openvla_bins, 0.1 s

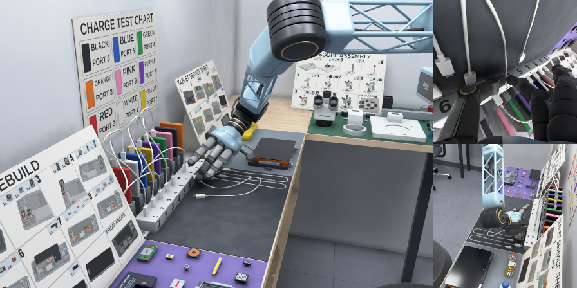R -46 95 1254, -58 78 -24, 4 -28 -96, 0, tips 0 -10 174, 30 102 173, 0 13 177, -30 107 171. Base. Camera 574, 1 -93 -36

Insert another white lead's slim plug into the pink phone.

128 126 127 128 128 128 0 128 128 128 128 127 128 128 128 128 128 126 129 128 128 128
